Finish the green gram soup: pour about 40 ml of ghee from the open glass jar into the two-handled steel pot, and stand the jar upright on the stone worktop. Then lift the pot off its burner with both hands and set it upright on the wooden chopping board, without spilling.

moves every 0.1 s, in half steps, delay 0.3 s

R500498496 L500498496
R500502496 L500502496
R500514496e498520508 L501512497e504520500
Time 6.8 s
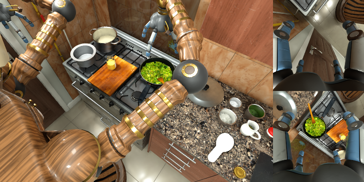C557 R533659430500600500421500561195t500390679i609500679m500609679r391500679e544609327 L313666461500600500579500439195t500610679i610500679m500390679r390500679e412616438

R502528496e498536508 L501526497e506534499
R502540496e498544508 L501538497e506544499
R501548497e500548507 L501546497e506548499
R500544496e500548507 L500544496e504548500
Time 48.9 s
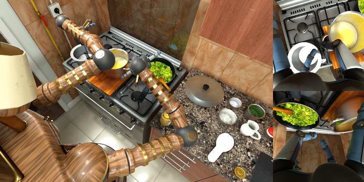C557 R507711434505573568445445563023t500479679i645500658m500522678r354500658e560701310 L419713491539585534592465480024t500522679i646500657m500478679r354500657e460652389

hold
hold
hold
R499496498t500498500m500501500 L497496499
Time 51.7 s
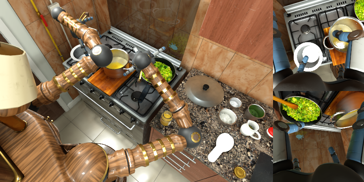C557 R512698431505573568445445563129t500425679i645500658m500575679r354500658e562694308 L417701493539585534592465480129t500575679i646500657m500426679r354500657e457647391

hold
hold
hold
hold
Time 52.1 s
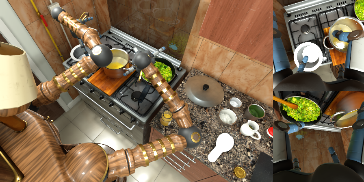C557 R512698431505573568445445563129t500425679i645500658m500575679r354500658e562694308 L417701493539585534592465480129t500575679i646500657m500426679r354500657e457647391

done
